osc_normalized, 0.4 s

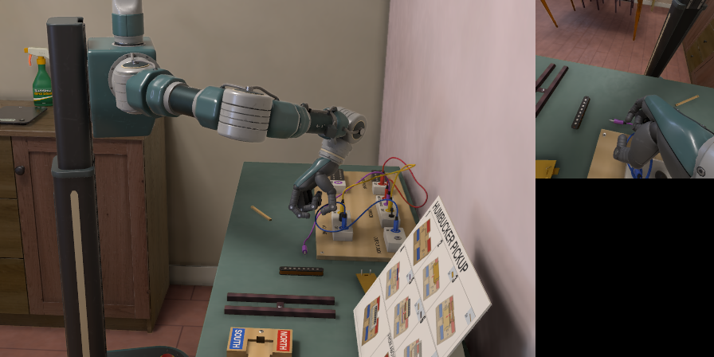R 437 -356 75, 8 -51 -85, -87 38 -32, 13, tips 18 27 106, 17 67 108, 6 44 74, -10 40 66, -21 39 60. Base. Camera 1 -1805 713, 20 92 -34, 98 -21 2

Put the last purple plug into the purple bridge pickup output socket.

[-0.073, -0.064, -0.208, 0.015, 0.188, 0.199, 0.73, 0.000, 0.000, 0.000, 0.000, 0.000, 0.000, 0.000, 0.000, 0.000, 0.000, 0.000, 0.000, 0.000, 0.000, 0.000, 0.000, 0.000, 0.000]
